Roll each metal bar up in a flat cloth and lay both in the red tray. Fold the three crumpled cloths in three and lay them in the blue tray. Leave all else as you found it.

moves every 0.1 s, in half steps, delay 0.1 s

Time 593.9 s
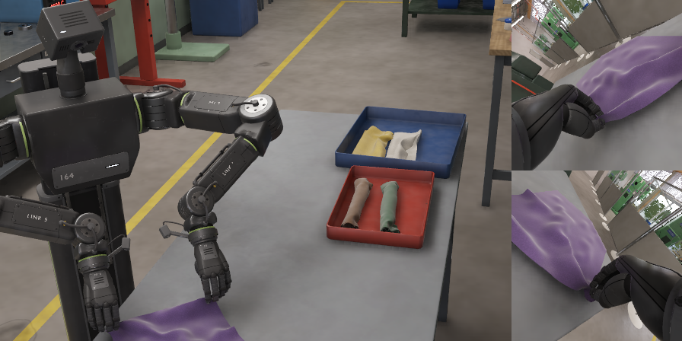C525 R412727554501600496535495406000t513540601i517550605m504547604r489546602l477548592e334655569 L462724572501600495468505595000t514463602i518451605m504453604r489457602l476455592e494655655

R503454499498502499500e501472503 L500474500498498499500
R502452496496502498500e497472503 L501468498496498498500
R502448494494500498500m500499500e498474504 L502462494494498498500
R504446491493500497500r500499500l500499500e498476504 L505454493493498497500
R507442488493498497500t500496503i500498501m500498501r500495500l500496500e500474504 L507446490493500497500
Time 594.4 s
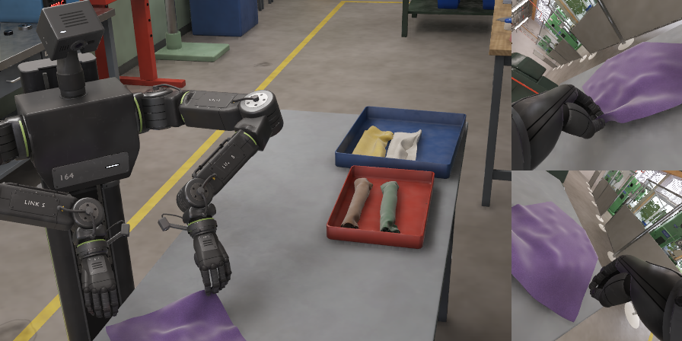C525 R413717553502600493533493406000t513541601i518548604m504547604r489545602l477547592e333649570 L463718571502600493467508594000t514463602i518451605m504453604r489457602l476455592e494653656

R508440486493498497500r500497500l500497500e496472505 L507440488493500497500
R509438484493498497500i500497500m500497501 L508434486493500497500
R510438482493500497500i500494500m500496501 L511432485494498498500e498466506
R512440483494500499500i500496500m500499500 L511432485494498498500e498470506
R509456489t501507498i499495498m500499499 L508452491e497476503
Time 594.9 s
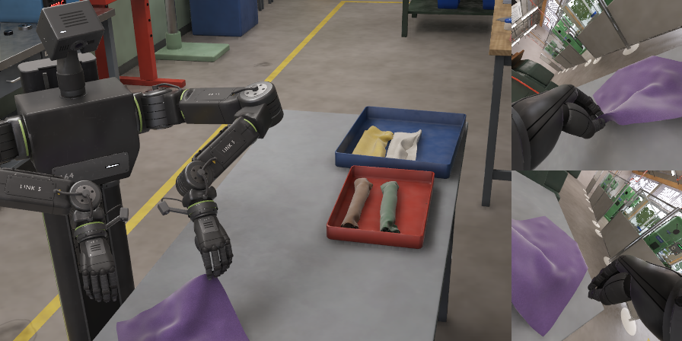C525 R415705550505599488534487407000t512536604i518545606m504544606r489542602l477544592e332643571 L465706568504599488466513593000t514463602i518451605m504453604r489457602l476455592e494647658

Rt501509497i499494497m500498498
R500490500498500499500t501505499i499498499m500499500 L500490500498500499500
Ri500499499
Rt502504499
Rt502504499
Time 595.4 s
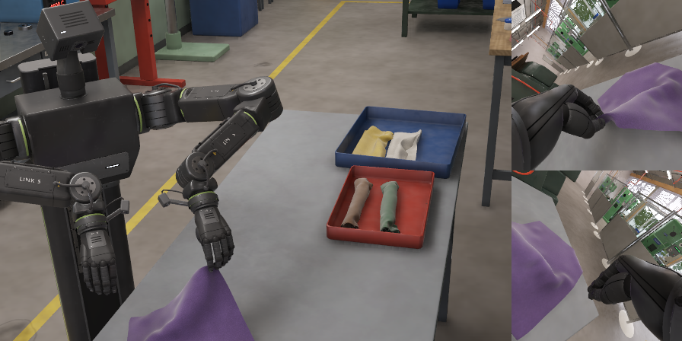C525 R416701549505599487534486407000t511536605i518542605m504544605r489542602l477544592e332641571 L466701567505599487466514593000t514463602i518451605m504453604r489457602l476455592e494644658

Rt501503499
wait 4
Ri501500500
hold
hold
Rt501502499i500501500
hold
hold
Rt501504499i499500500m500499500
hold
Rt501505498i500499499
Rt501504498i500499499
Rm500499499
hold
Rt501505498
R502506505500502500500t501504499i500501500r500501500l500501500
R505520513502504501500t501500499i501506501m500502500r500504500l500504500e521492502
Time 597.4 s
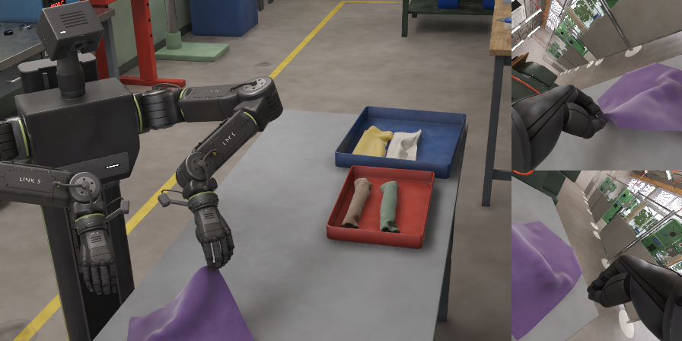C525 R416701549505599487534486407000t511535604i518541605m504543605r489542602l477544592e332641571 L466701567505599487466514593000t514463602i518451605m504453604r489457602l476455592e494644658

R507532518502506501500t501495500i501509501m500505500r500506500l500506500e532492503
R510538522502508501500t501489500i501512500m500509500r500507500l500508500e539500501
R510542522504508502500t501494501i500506500m500504501l500504500e535506500
R510542522504510500500t500492500i500509499m500507500r500508500l500507500e540502502
R510540522504510500500t500497500i500504499m500503500r500504500l500504500e540498504
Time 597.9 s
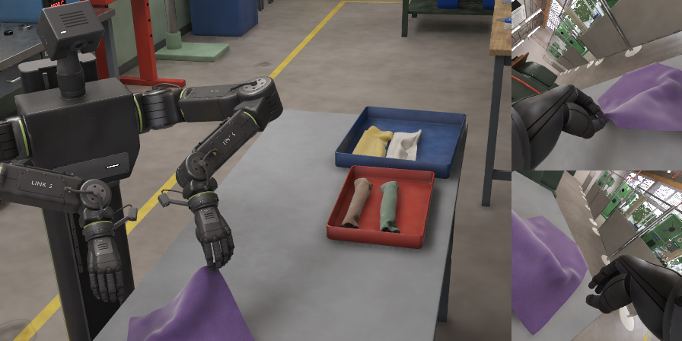C525 R418708552503599488530488405010t512527604i518550606m504550605r489549602l477551592e338641572 L466701567505599487466514593000t514463602i518451605m504453604r489457602l476455592e494644658

R512538523502510501500t500493500i500508500m500508500r500509500l500509500e538502503
R511536524502508501500t501497500i499502499m500504500r500503500l500504500
R511538524502508501500t501493500i499507500m500508500r500508500l500508500
R510536522503508499500t500496500i499503500m500504500r500504500l500504500e536516502
R512536523504510500500t500493500i500507500m500506500r500507500l500506500e541506507
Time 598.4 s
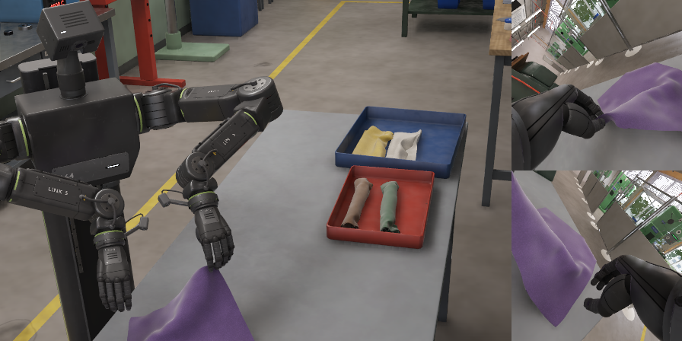C525 R421716556502599490524490403026t513520604i518558605m503559605r489559602l477561592e345642572 L466701567505599487466514593000t514463602i518451605m504453604r489457602l476455592e494644658

R512534523504510502500t500496500i500503500m500503500r500503500l500503500e542498509
R512532523504510502500t500495500i500505500m500504500r500504500l500504500
R512530523502508501500m500504500r500503500l500504500
R511530520502508501500t500497500i500504500m500504500r500504500
R508524517502508501500t500498500
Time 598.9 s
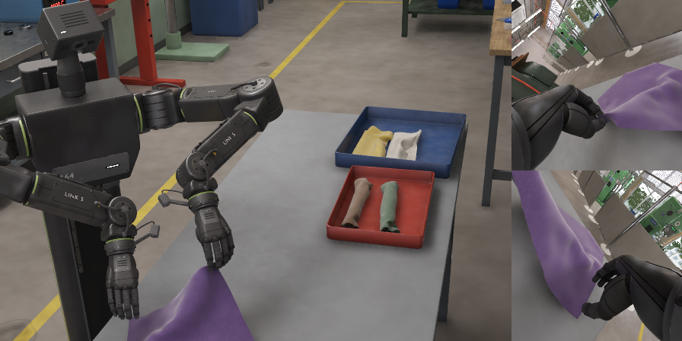C525 R424723561501600492517492402038t513514604i517565605m503565605r489565602l477567592e353643574 L466701567505599487466514593000t514463602i518451605m504453604r489457602l476455592e494644658

R504516511
hold
hold
hold
hold
R498510504
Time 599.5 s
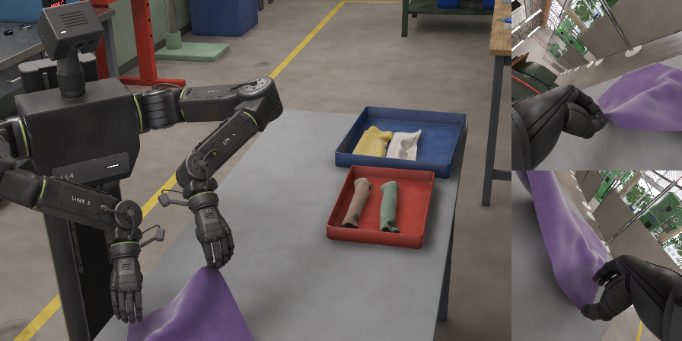C525 R424726562501600493514493401042t512513604i518567605m503567605r489567602l477568592e356646574 L466701567505599487466514593000t514463602i518451605m504453604r489457602l476455592e494644658

R498520504
R498528506
R498526504501502498500
R498520504
R498512504
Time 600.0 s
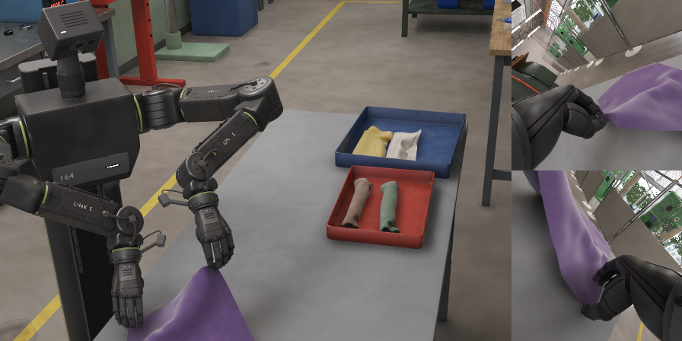C525 R425730563501600493514493401042t512512604i518567605m503567605r489567602l477568592e357649574 L466701567505599487466514593000t514463602i518451605m504453604r489457602l476455592e494644658

R498506504500502500500
hold
R498506499t501498501
R498506499t501499501i500499500m500499500r500499500l500499500
hold
Rt501501500r500497500l500498500
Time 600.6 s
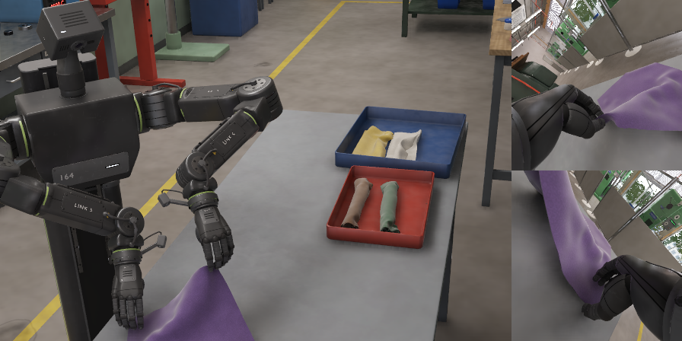C525 R425731563501600494513494401040t512513604i518566605m503566605r489567602l477568592e357650574 L466701567505599487466514593000t514463602i518451605m504453604r489457602l476455592e494644658

Rt501507500i500496500m500498500
Rt501512498i500494499m500497499r500497500l500498500
Rt502517497i500492499m500496499
Rt502518497i500493499m500496499
Rt500495502i500502501m500499501
Rt500487503
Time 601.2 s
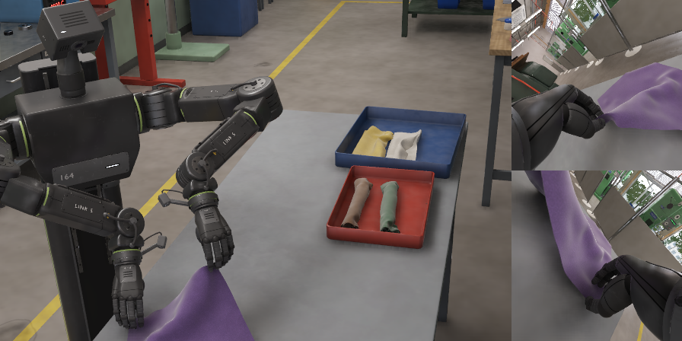C525 R425731563501600494513494401021t513527602i517558604m503562604r489563602l476565592e358650574 L466701567505599487466514593000t514463602i518451605m504453604r489457602l476455592e494644658

R497502503498500499500t499482503i500506501
Rt499483502i500502500m500499500r500499500l500498500
Rt499484502i500499500m500499500
Rt499491502i500497500m500498500r500497500l500497500
Rt499501501r500494500l501494500
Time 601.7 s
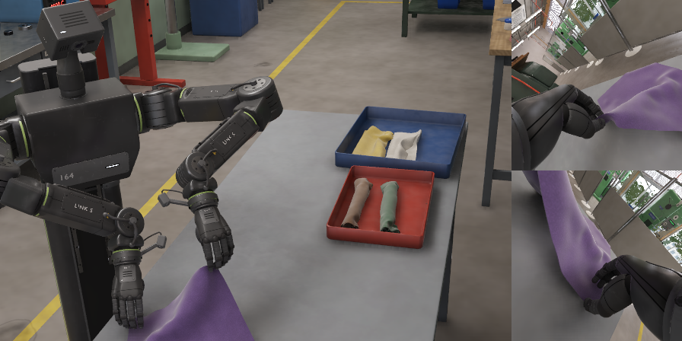C525 R425731563501600493512493401028t513521604i517562605m503562605r489563602l476564592e357650574 L466701567505599487466514593000t514463602i518451605m504453604r489457602l476455592e494644658

Rt500508499i500495499m500498499
Rt501513497i500493499m500496499r500495500l500495500
R498506499t500511497i500494499r500497500l500497500
Rt501511497i500495499m500496500r500497500l500497500
Rt499490502i500503501m500500501r500502500l500502500
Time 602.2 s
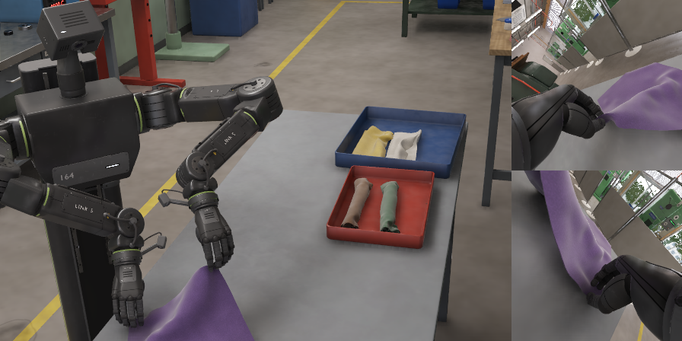C525 R425731563501600493513493401012t514531602i517554604m503557604r489556602l477557592e358650574 L466701567505599487466514593000t514463602i518451605m504453604r489457602l476455592e494644658

Rt499490503i500502501m500499501r500501500l500502500
Rt499496502i500501501m500501501r500497500l500498500
Rt500505499i500496499m500499499l500496500
Rt501511497i500492498m500497499l500495500
Rt501512496i500492498m500496499r500498500
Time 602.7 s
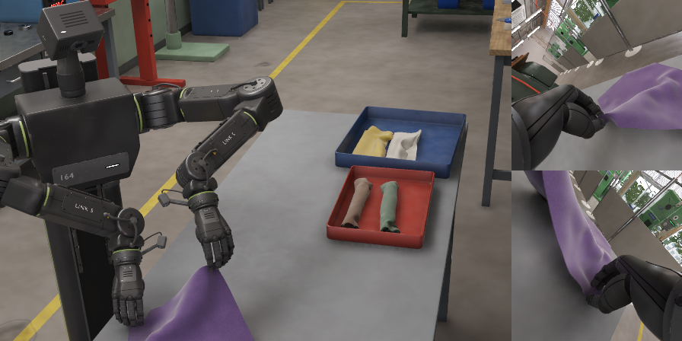C525 R425731563501600493513493401012t514530603i517554605m504556605r489553602l477555592e358650574 L466701567505599486466514593000t514463602i518451605m504453604r489457602l476455592e494644658

hold
Rm500497500r500498500l500498500
Rt500504499i500496499r500498500
Rt500504499m500498500r500498500l500498500
Rt500505499i500495499m500498500r500498500
Rr500498500l500498500
Rt500505498
Rt500506497i500494498m500497499r500498500l500498500
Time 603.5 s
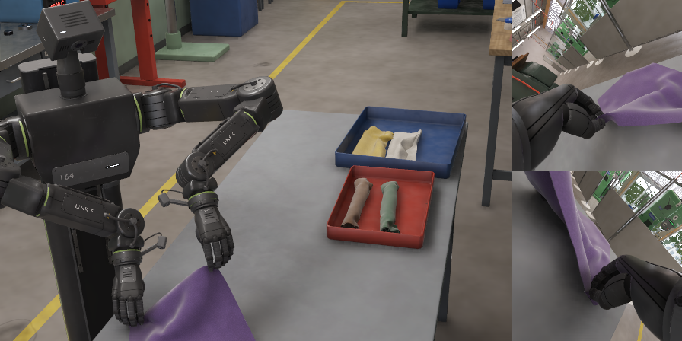C525 R425731563501600493513493401000t514539601i518549604m504551604r489549602l477550592e358650574 L466701567505599487466514593000t514463602i518451605m504453604r489457602l476455592e494644658

hold
Rt501504499
Rm500499500
Rt501504499
Rt500491504i500502502m500501502
Ri500500502m500498502
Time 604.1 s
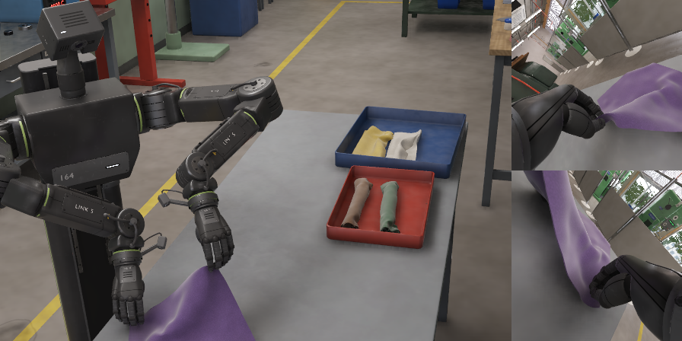C525 R425731563501600493513493401000t513541601i518548604m504549604r489547602l477549592e358650574 L466701567505599487466514593000t514463602i518451605m504453604r489457602l476455592e494644658

Ri500502501m500502501r500499500
Rt500502500i500499500m500499500r500498500l500498500
Rt501510497i500496498m500498499r500497500l500497500
Rt502512495i499494497m500497499
R497504501498500499500m500497499
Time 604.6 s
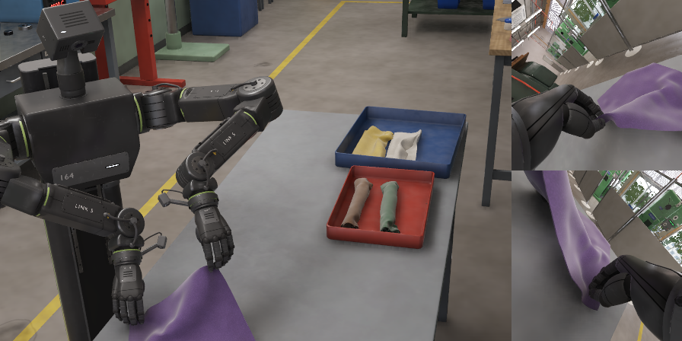C525 R425731563501600493513493401000t513540602i518547605m504547604r489545602l476547592e358650574 L466701567505599487466514593000t514463602i518451605m504453604r489457602l476455592e494644658

R497502501t502509496i499494498
hold
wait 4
R497502503504500502500t502507497
R497502503507500503500t501499500i500498499m500501500r500503500l500503500e502498501
R496502505510500502500t500490502i500502500m500503501r500506500l500506500e502498501
